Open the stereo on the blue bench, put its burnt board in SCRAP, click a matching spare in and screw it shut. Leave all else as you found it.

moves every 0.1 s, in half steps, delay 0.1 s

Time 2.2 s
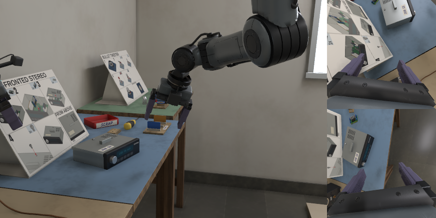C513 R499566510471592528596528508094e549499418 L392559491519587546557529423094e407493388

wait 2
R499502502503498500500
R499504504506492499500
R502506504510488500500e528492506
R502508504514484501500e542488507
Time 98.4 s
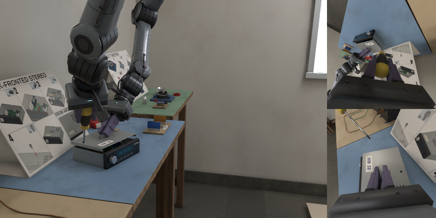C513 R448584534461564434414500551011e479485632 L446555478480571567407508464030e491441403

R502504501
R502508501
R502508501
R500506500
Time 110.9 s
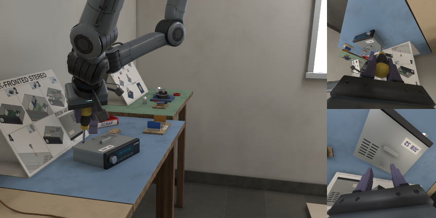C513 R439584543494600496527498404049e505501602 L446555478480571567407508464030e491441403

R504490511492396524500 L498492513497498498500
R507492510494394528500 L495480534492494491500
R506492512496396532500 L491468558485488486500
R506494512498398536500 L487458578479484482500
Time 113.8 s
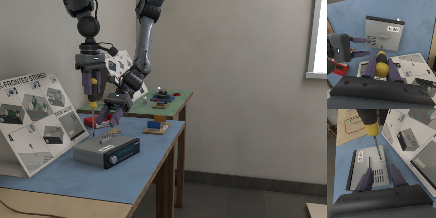C513 R446581555459559430414500550049e482479647 L439551543501600500446501416030e439451476

L500512500500508500500
L502508501500548500500
L503506500500590500500
L501506498500608500500e486466519
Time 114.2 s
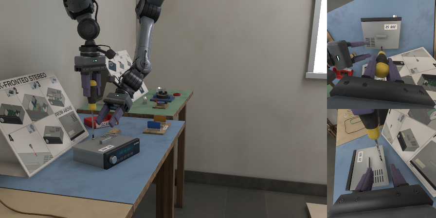C513 R446581555459559430414500550049e482479647 L438553543501600499426500433030e439451478

L501506498500612500500
L503506500500612500500
L503506500500612500500e490464523
L501506498500612500500
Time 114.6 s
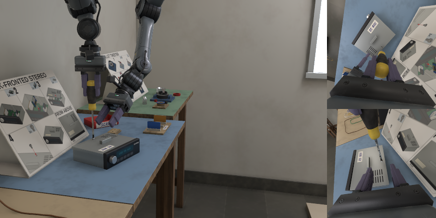C513 R446581555459559430414500550049e482479647 L438553543501600499401501511030e436444482

L501506498500612500500
L502506497502612501500e496482512
L502506497502612501500e500500500
L501506498500612500500e502510494
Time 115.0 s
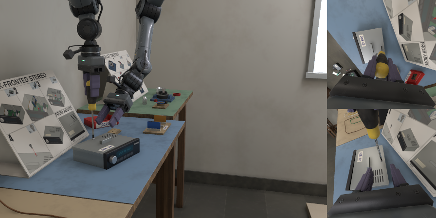C513 R446581555459559430414500550049e482479647 L439553543500600499444501583030e434437486

L498506499500612500500e501506498
L500506497500614500500e500500500
L501506498502614501500e500500500
L500506500500612500500e500500500
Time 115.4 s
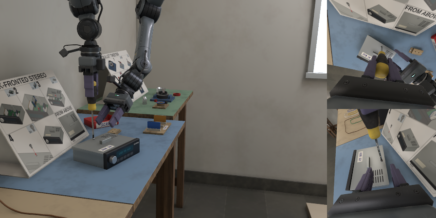C513 R446581555459559430414500550049e482479647 L438553543500600500526500596030e434437486

L500506500500612500500e501506498
L500506500500612500500e501502496
L500506500503612500500e501504496
L500506500501612498500e502510491
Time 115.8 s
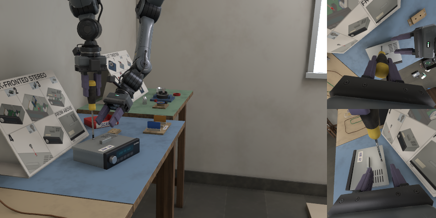C513 R446581555459559430414500550049e482479647 L438553543500600500590500543030e434437486

L500506500500612500500e501504496
L501506498500612500500e500500500
L500506500501612498500e500502500
L500506500501612498500
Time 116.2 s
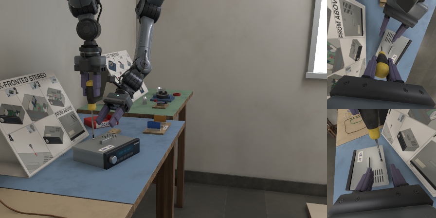C513 R446581555459559430414500550049e482479647 L438553543500600500592500460030e434437485

L503506500500604500500
L503506500502566501500
hold
L501504498500504500500
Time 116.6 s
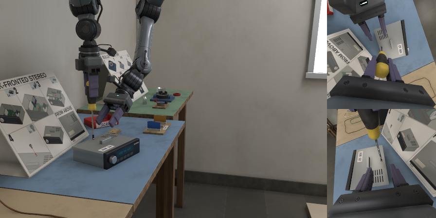C513 R446581555459559430414500550049e482479647 L438553543501600501552500415030e433433488

hold
hold
L501496498
L501488498500492500500
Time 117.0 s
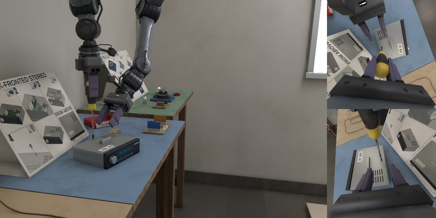C513 R446581555459559430414500550049e482479648 L438553543501600501552500414030e433432488

L500488500500452500500
L497496500500408500500
L500500500500390500500
L501500498500388500500
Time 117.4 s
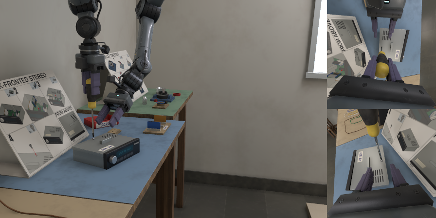C513 R446581555459559430414500550049e482479648 L438551543501600501585500448030e434435485

L500500500500386500500
L500500500500386500500
L500500500499388502500
L500500500497388500500
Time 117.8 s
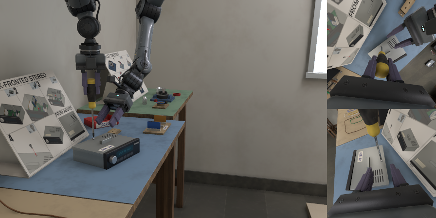C513 R446581555459559430414500550049e482479648 L438551543500600501595500532030e436444479

L500500500500386500500
L501500498500386500500
L501500498500388500500
L500500500500388500500
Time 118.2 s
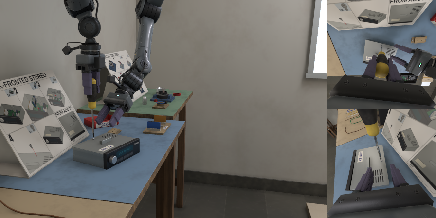C513 R446581555459559430414500550049e482479648 L439551542500600500536500593030e439452475

L500500500500386500500e506510502
L502500501497386500500e497492510
L500500503499388502500e497494508
L502500501500388500500e498496503
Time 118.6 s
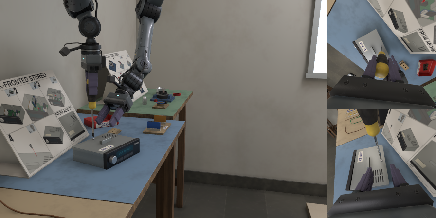C513 R446581555459559430414500550049e482479647 L439551543500600499451501587030e441455475

L500500500500388500500e499498502
L499498502500386500500e500502503
L502500501500386500500e499498502
L500500500500388500500e501502498
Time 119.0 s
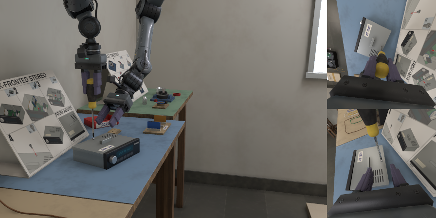C513 R446581555459559430414500550049e482479647 L439551543500600499402501519030e440455476

L499502502500388500500e500502500
L500504500500394500500
L500508500500436500500e507512498
L500512497500486500500e502502501
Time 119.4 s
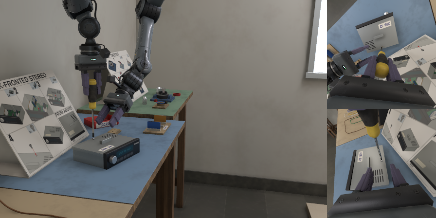C513 R446581555459559430414500550049e482479647 L439552543501600499418500443030e441456475

L500508500500544500500e494488508
L500504500500592500500e488476513
L500504500500612500500
L501504498500614500500
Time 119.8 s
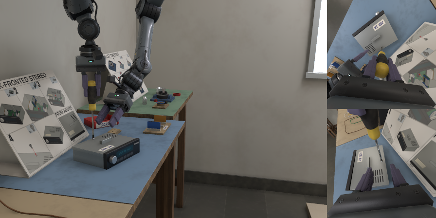C513 R446581555459559430414500550049e482479647 L438553543501600499402501482030e440454477

L503504500502614501500
L501504498502616501500
L501504498500616500500
L500504500500616500500
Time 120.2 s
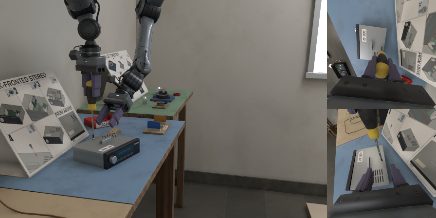C513 R446581555459559430414500550049e482479647 L438553542500600499423501564030e437447479

L501504498500616500500
L501504498500616500500e490460527
L503504500502614501500
L501504498502614501500e496478519
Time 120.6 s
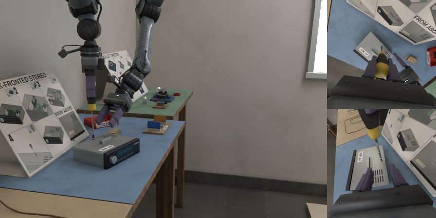C513 R446581555459559430414500550049e482479647 L438553542500600500500500600030e434439484

L500504500500616500500e499490512
L500504500500616500500e500496507
L500504500502614501500e500500500
L501504498502616501500e501506496
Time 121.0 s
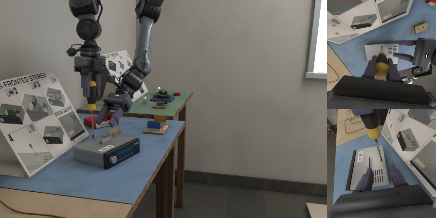C513 R446581555459559430414500550049e482479647 L438553543500600500577500564030e434435487

L500504500500616500500e501508496
L502504501500614500500e500502503
L502504501500614500500e500500503
L500504500500616500500e501506498
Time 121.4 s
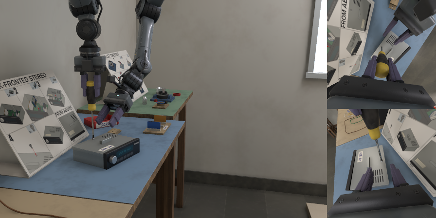C513 R446581555459559430414500550049e482479647 L438553543500600501598500482030e434435486

L500504500500616500500e501504498
L501504498501606498500
L500504500500566500500
L503504500500524500500
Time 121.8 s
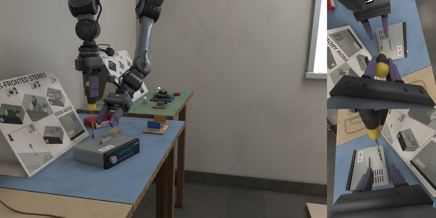C513 R446581555459559430414500550049e482479647 L438553543501600501556500417030e434434487

hold
hold
L500494500
L501488498500492500500
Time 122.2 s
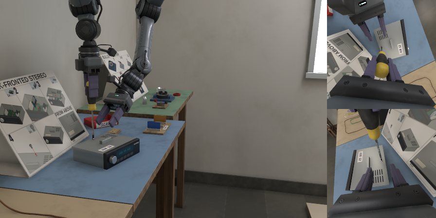C513 R446581555459559430414500550049e482479647 L438553543501600501552500414030e433433488

L500490500500452500500
L500496500500410500500
L500498500500390500500
L501500498499386502500
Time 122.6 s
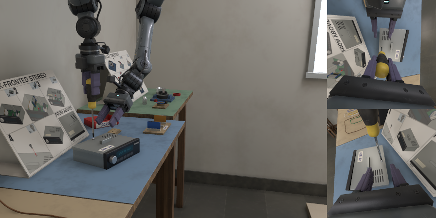C513 R446581555459559430414500550049e482479647 L438551543501600501585500448030e434436484

L500500500499388502500
L500500500500388500500
L500500497500386500500
L501500498500386500500
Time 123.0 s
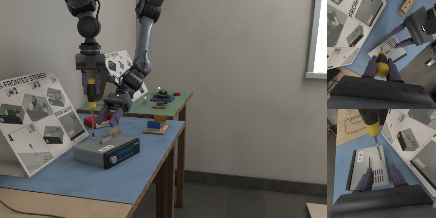C513 R446581555459559430414500550049e482479647 L438551542500600501595500532030e436444479

L500500500500388500500
L500500500500388500500
L500500500500386500500
L502500501498386499500e512526497
